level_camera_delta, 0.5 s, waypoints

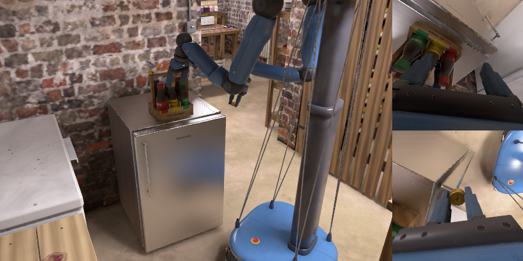R 204 710 1793, -23 97 9, 84 24 -48, 29. L -107 532 1636, -21 96 18, -64 0 -77, 94. Base. Camera 1626, -1 44 90, 100 1 0

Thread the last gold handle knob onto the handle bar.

R500500501500500500471 L500500501 B492570424
